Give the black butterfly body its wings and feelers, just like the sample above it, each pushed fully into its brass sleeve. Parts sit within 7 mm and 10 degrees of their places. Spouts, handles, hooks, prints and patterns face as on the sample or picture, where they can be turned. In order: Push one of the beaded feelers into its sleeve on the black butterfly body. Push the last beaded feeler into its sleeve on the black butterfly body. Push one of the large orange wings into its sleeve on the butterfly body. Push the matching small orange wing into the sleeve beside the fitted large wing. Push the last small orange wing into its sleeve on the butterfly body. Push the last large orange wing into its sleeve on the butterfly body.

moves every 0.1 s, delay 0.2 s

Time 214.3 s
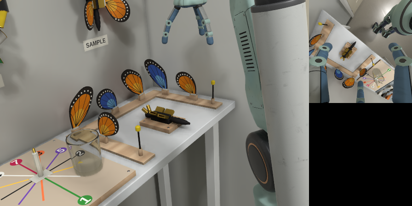C522 R523550488500600499452499412142t500418647i571541647m429541647e540499404

hold
B505499500
B518496500
B532492500
B540490500
B538491500
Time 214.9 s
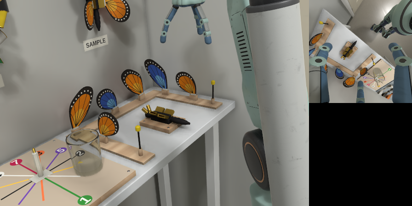C522 R519550492499600500452499412142t500418647i571541647m429541647e535499409

B525494500
hold
hold
hold
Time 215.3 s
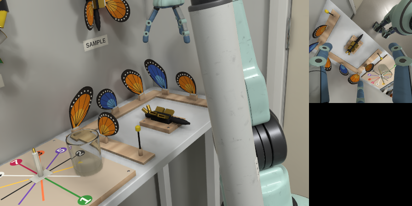C522 R508550502500600499452499412142t500418647i571541647m429541647e526499417

hold
hold
hold
hold
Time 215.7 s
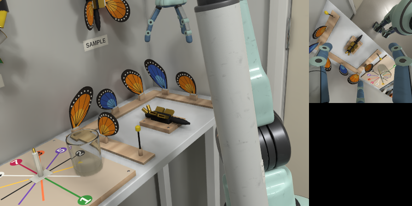C522 R510550501500600499452499412142t500418647i571541647m429541647e527499416

hold
hold
hold
hold
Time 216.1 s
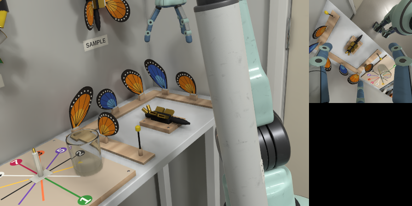C522 R510550501500600499452499412142t500418647i571541647m429541647e527499417

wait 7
R498505497497503501500t500503500i497498500m503498500
R497510494493507503500t500512500i490494500m510494500
R495514492490510504500i490494500m510494500
R495517491489511504500t500510500i491495500m509495500
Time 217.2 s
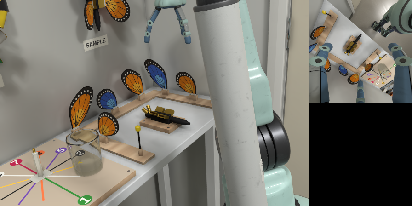C522 R509552499497600495448494415139t500422647i567539647m433539647e526499418

R494517491489511504500t500507499i491495499m509495499
R494517490488512505500t500506500i491495500m509495500
R494517490488512505500t500505500i490495500m510495500
R494517491488512505500t500506500i490494500m510494500
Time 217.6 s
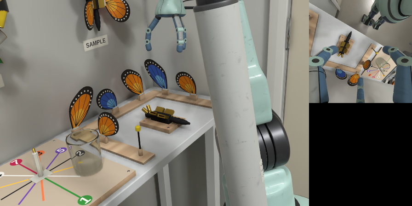C522 R506559495489597479435477428112t500434647i555532647m445532647e526500422

R494517490488512505500t500507500i490494500m510494500
R494518490487512505500t500508500i490494500m510494500
R494517491488511504500t500508500i490494497m510494497
R494517491488511504500t500508500i490494494m510494494
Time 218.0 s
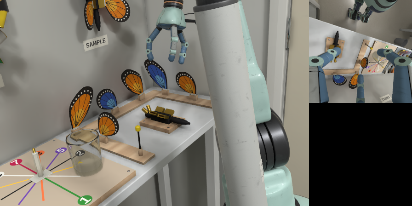C522 R503567490477591465426460446090t500442647i544525647m456525647e527502426

R494517490488512504500t500508500i490494490m510494490
R494517490487512504500t500508500i489494488m511494488
R494516491488512505500t500512494i490494491m510494491
R494517491488512505500t500512491i490495495m510495495
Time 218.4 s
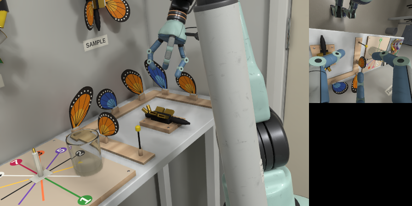C522 R500574486465581454421448468063t500452647i531518637m469518637e527503430

R494517490488512504500t500512489i496498499m504498499
R494517490488511504500t500512491i495497500m505497500
R494516491488511504500t500510494
R494516491488512504500t500508497
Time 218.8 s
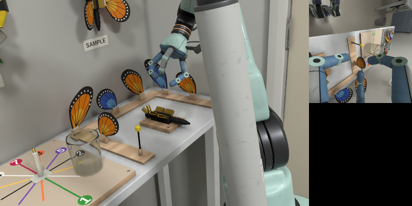C522 R497581481451569448421439493041t500467636i523513633m477513633e528504433

R494516491488512504500t500505499
R494516490487512504500t500495502i497498498m503499498
R494516490487511504500t500502498i491495494m509495494
R494516490488511504500t500503499i501500500m499500500
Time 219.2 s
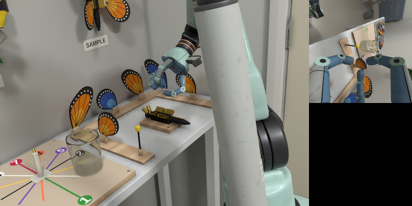C522 R494587477437556446426435519032t500474633i520511633m480511633e529506437

R494516490488512504500t500505499
R494516490488512504500i505503503m495503503
R494516490488512504500
R494516490488511503500
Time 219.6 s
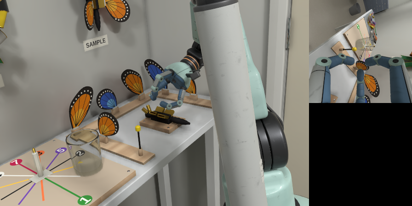C522 R491594473425541449436437544030t500476633i519511632m481511632e530508442

R494516490488511503500
R494516490488512504500
R494515490488512504500
R493515490488511503500
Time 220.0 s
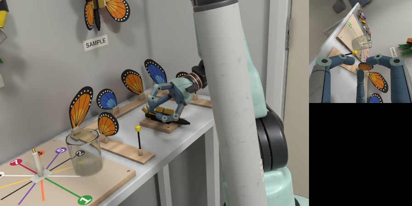C522 R488601468414528457449444565030t500477633i520511632m480512632e531512447

R493515490488511503500
R493514490488511503500
R493512492490510503500
R494509494492507502500
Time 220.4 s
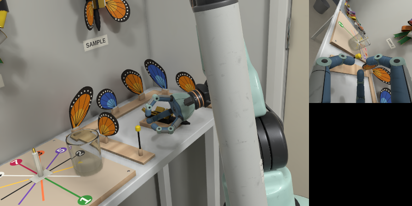C522 R484607464407517468464456582030t500477633i520511632m480512632e532516453

R497504496496504501500
hold
R500500500500500500500
hold
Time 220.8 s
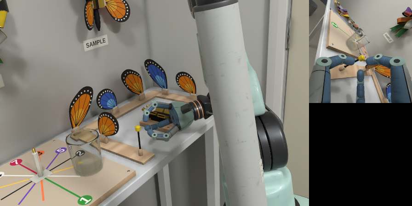C522 R483609463404512474471461587030t500477633i520511632m480512632e532518455

R499500500
R494499497
R487499495499500501500t500506500i496498500m504498500
R484500495
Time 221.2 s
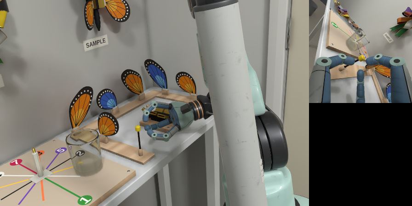C522 R482609463404512474471461587030t500477633i520511632m480512632e531518455

R486502496500499500500t500506500i496498500m504497500
R492501498t500504500i496498500m504497500
Rt500503500i496498500m504497500
R500500500t500503500i496497500m504498500
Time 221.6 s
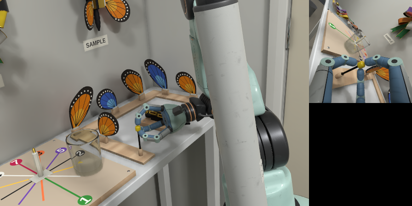C522 R476609461405512473470461587020t500483633i516509632m484509633e527518455

Rt500504500i496497500m504498500
Rt500500499i499499499m501499499
Rt500502498i496498497m504498497
Rt500503496i493496494m506496495
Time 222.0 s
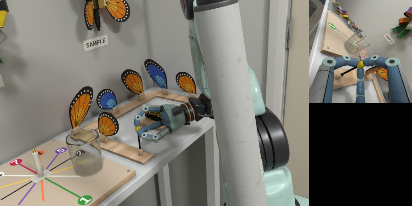C522 R476609461405512473470461587015t500485634i514508634m487508633e527518455

R500499500t500505497i492496495m507496495
R500496500
R500492500t500504498
R500494500i494497496
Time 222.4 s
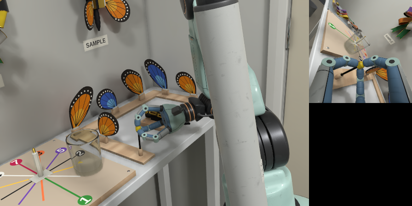C522 R476608461405512473470461587013t500486632i513507632m487507632e527518454

hold
hold
R500491500
R500483501
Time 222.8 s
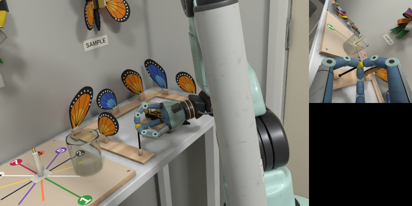C522 R476607461405512473470461587013t500486632i513507632m487507632e527516453

R499481505500501497500
R497484512500502494500
R493490526499504490500
R490497539499505487500
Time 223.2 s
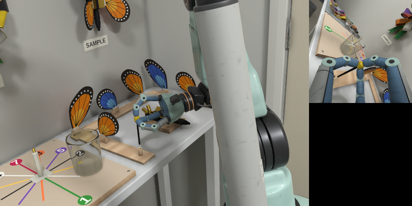C522 R476600463405516474470463588013t500486632i513507632m487507632e528510444

R488501545499506485500
R486501548500506484500
R486500547500507484500
R486500548500508483500
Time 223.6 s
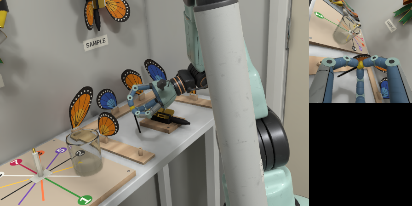C522 R471600482409536480469471590013t500486632i513507632m487507632e526509441

R487500547500508484500
R487501546500508484500
R486502547500508484500
R485502547500508484500
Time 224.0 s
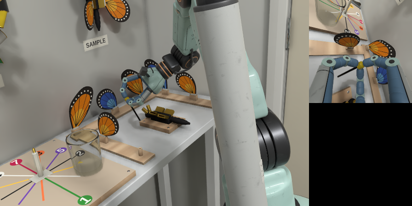C522 R465600503419557489473479594013t500486632i513507632m487507632e523510442

R486502545501508485500
R489503541502507486500
R496506530501505489500
R502508520501504492500
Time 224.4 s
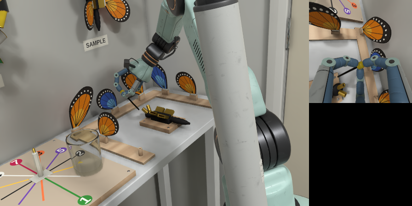C522 R460602522433574497478484596013t500486632i513507632m487507632e518516448

R503506510501503496500
R501503502
hold
hold
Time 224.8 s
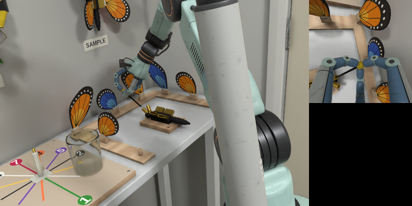C522 R460604528439579500481485597013t500486632i513507632m487507632e517518451

R501502500501499500500
R502503499
R503504499
R503504499
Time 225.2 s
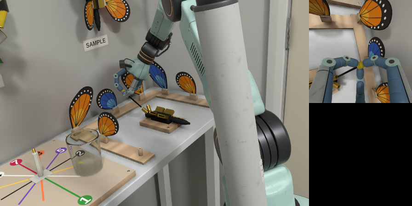C522 R461605528439579500480484597013t500486632i513507632m487507632e517518451

R504504500
R504503500
R502502500
hold
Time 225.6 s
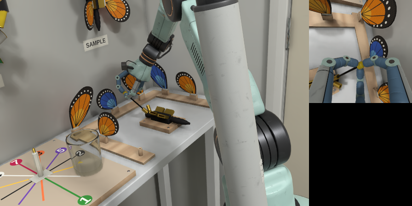C522 R462607528439579500480484597013t500486632i513507632m487507632e518518451

hold
R502502499
R503504499
R504504500i493498496
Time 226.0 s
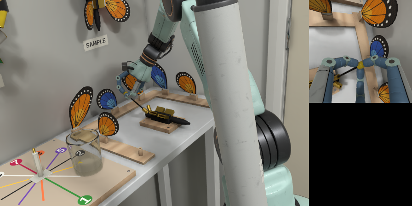C522 R462607527439579500480484597013t500486632i513507632m487507632e518518451

R504504500
R504504499
R505505499
R505504500
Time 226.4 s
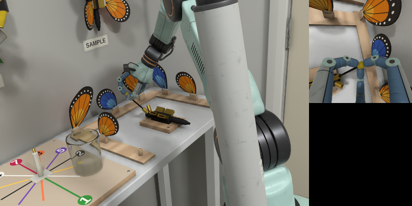C522 R464608527439579500480484597013t500486632i513508632m488507632e518518452

R504504500
R504505499
R504505499
hold
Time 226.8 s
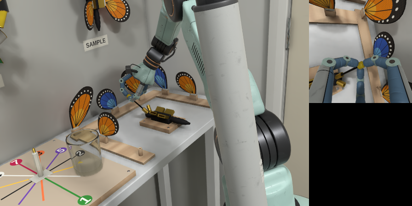C522 R465610527439579501480484597013t500486632i514508632m488507632e518518452

Rt500502499i490496495m504497497
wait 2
R500501500t500501500i495498498m502499499
R500500500t500500499i499500500m501500500
R500500500t500498500i502501500m498501500
R501498500t500496500i503502500m496502500
R507491500t500490502i506504499m492505500
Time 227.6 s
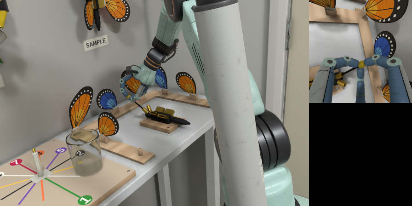C522 R466610527439579500480484597014t500487631i516509633m489507632e519518452

R515485500t500492501i506504499m492504501
R531488502502503504500i502501500
R544495503504507509500t500498500
R553500504504508511500i498499500
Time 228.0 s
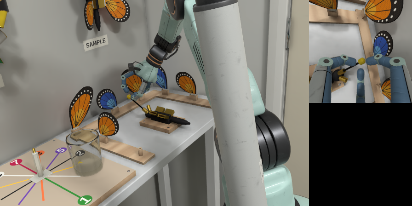C522 R470606527438579501481483597030t500478633i522513632m482511632e522516450

R555503504504508511500
R555504505505509511500
R555504504505510512500
R555504503506510512500
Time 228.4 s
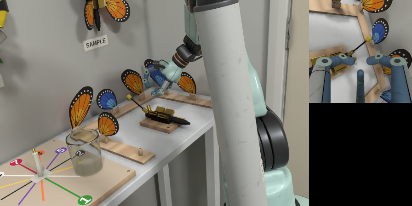C522 R493606529427567515497475597031t500477633i521512633m480511632e533513450

R556505502506511512500
R554505500506510512500
R555505500507510512500
R554505502507511512500
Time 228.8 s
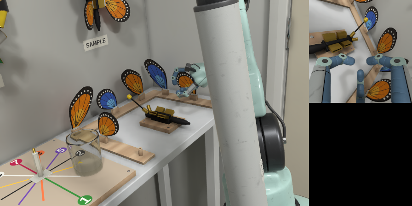C522 R517607531420550532517468593031t500477633i520512633m480511632e546516453

R554505506507511512500
R551504513508510512500
R546503519508510512500
R530501524508509510500
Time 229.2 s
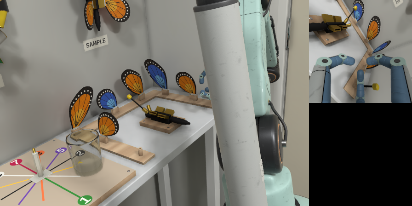C522 R541608533419531550538463585031t500477633i520512633m480511632e561523459

R514499525507506508500
R504499517504504505500
R501500506
hold
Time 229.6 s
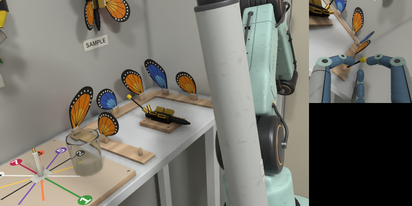C522 R553608544422514561552461576031t500477633i520512633m480511632e568531464

hold
R493502503
R487504507500500501500t500505500i496497500m504498500
R485504509
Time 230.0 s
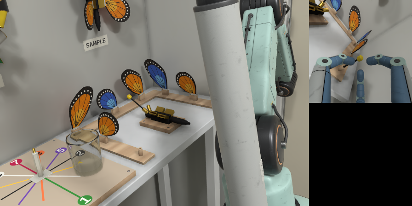C522 R553608544423513562553461575031t500477633i520512633m480511632e567531464

R487502509i496497500m504498500
R492501505t500504500i495498500m504498500
Ri495498500m504498500
Rt500504500i495498500m504498500
